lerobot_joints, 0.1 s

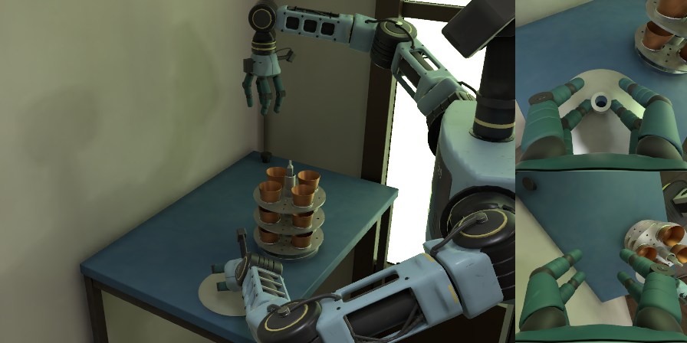R joints 131 59 -126 68 108 -98 -129, 506 -474 301, 0 0 -100, -66 75 0, 50, tips 19 -33 131, 19 33 131, -19 32 131, -19 -32 131. L joints 65 24 -98 92 -138 21 -62, 495 -111 45, 36 -73 -58, -90 -44 0, 46, tips 19 31 131, 19 -31 131, -19 -20 132, -19 20 132. Torso joints 694. Base. Camera 247 927 825, 17 -88 -45, -98 -19 0
{"right_j1.pos": 130.8, "right_j2.pos": 59.4, "right_j3.pos": -126.1, "right_j4.pos": 67.6, "right_j5.pos": 107.6, "right_j6.pos": -97.5, "right_j7.pos": -128.7, "right_grip.pos": 45, "right_thumb_x.pos": 18.7, "right_thumb_y.pos": -33.0, "right_thumb_z.pos": 131.4, "right_index_x.pos": 18.6, "right_index_y.pos": 33.0, "right_index_z.pos": 131.2, "right_middle_x.pos": -18.6, "right_middle_y.pos": 32.4, "right_middle_z.pos": 131.2, "right_ring_x.pos": -18.6, "right_ring_y.pos": -32.4, "right_ring_z.pos": 131.0, "left_j1.pos": 65.0, "left_j2.pos": 23.9, "left_j3.pos": -97.9, "left_j4.pos": 92.4, "left_j5.pos": -137.9, "left_j6.pos": 21.0, "left_j7.pos": -62.3, "left_grip.pos": 41, "left_thumb_x.pos": 18.6, "left_thumb_y.pos": 31.4, "left_thumb_z.pos": 131.2, "left_index_x.pos": 18.6, "left_index_y.pos": -30.7, "left_index_z.pos": 131.0, "left_middle_x.pos": -18.6, "left_middle_y.pos": -20.3, "left_middle_z.pos": 132.2, "left_ring_x.pos": -18.6, "left_ring_y.pos": 20.2, "left_ring_z.pos": 131.9, "t1.pos": 694.2, "forward.pos": 0.0, "left.pos": 0.0, "turn_left.pos": 0.0}

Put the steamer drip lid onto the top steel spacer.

{"right_j1.pos": 130.9, "right_j2.pos": 59.5, "right_j3.pos": -126.1, "right_j4.pos": 67.8, "right_j5.pos": 107.5, "right_j6.pos": -97.5, "right_j7.pos": -128.6, "right_grip.pos": 44, "right_thumb_x.pos": 18.7, "right_thumb_y.pos": -32.8, "right_thumb_z.pos": 131.3, "right_index_x.pos": 18.6, "right_index_y.pos": 32.8, "right_index_z.pos": 131.2, "right_middle_x.pos": -18.6, "right_middle_y.pos": 32.6, "right_middle_z.pos": 131.1, "right_ring_x.pos": -18.6, "right_ring_y.pos": -32.1, "right_ring_z.pos": 131.0, "left_j1.pos": 71.7, "left_j2.pos": 25.8, "left_j3.pos": -97.0, "left_j4.pos": 98.7, "left_j5.pos": -131.8, "left_j6.pos": 25.6, "left_j7.pos": -62.5, "left_grip.pos": 42, "left_thumb_x.pos": 18.6, "left_thumb_y.pos": 31.5, "left_thumb_z.pos": 131.3, "left_index_x.pos": 18.6, "left_index_y.pos": -31.0, "left_index_z.pos": 131.3, "left_middle_x.pos": -18.6, "left_middle_y.pos": -8.7, "left_middle_z.pos": 128.5, "left_ring_x.pos": -18.6, "left_ring_y.pos": 6.0, "left_ring_z.pos": 127.2, "t1.pos": 694.4, "forward.pos": -0.1, "left.pos": -0.1, "turn_left.pos": 0.0}
